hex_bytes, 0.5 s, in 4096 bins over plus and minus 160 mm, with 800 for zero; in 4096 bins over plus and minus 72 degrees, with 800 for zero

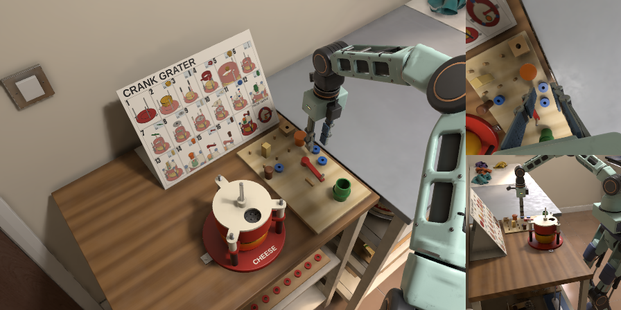R 198 828 732, 0 100 0, 89 0 46, 37. Base. Camera 889, -4 77 64, 100 5 0

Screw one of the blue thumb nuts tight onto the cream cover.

8037FC913800800800BA8800800800
